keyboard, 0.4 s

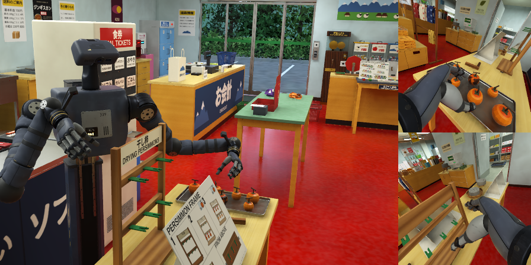R -332 389 1252, 78 62 -5, 0 -8 -100, 96, tips 15 -12 123, 21 106 124, 4 106 125, -13 107 122, -28 104 102. L 141 670 1803, -57 60 -56, -61 15 78, 71, tips 15 -4 125, 24 -89 126, 6 -90 125, -10 -40 66, -21 -39 60. Base. Camera 771, 1 25 97, 100 -3 0

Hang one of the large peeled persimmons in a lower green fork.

L> a29 f34 s30 x1
